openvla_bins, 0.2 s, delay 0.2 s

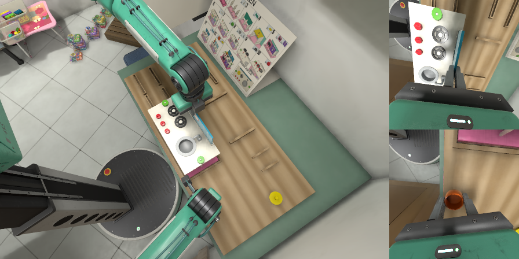R 36 273 734, 6 35 94, 69 -69 22, 43. L -2 -62 681, 4 33 94, 86 -50 13, 4. Base. Camera 1620, -6 -35 -93

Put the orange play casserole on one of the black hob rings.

128 128 128 128 128 128 92 128 128 129 128 128 128 0 128 128 128
